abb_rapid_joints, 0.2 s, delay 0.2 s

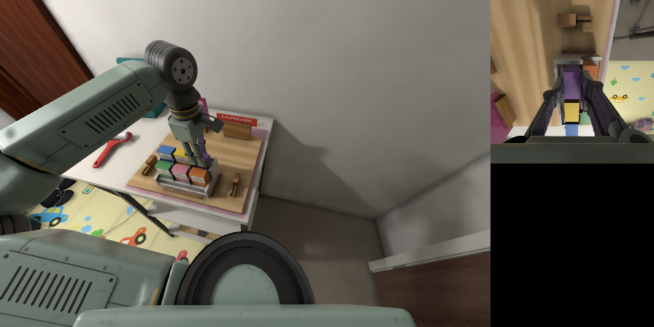R joints -87 104 66 123 65 101 63, 558 132 137, 0 0 -100, -97 26 0, 27. Torso joints 577. Base. Camera 232 0 501, 63 0 -78, 0 -100 0
MoveAbsJ [-86.8,104.1,65.9,123.5,64.7,101.4,62.9], vmax, fine, tool0;
g_MoveTo 27.3;
Set_torso [577.0];
Set_base [0.0,0.0,0.0];

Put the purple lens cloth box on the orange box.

MoveAbsJ [-86.6,104.2,66.2,123.2,64.5,101.5,62.5], vmax, fine, tool0;
g_MoveTo 42.3;
Set_base [-0.1,0.1,0.0];
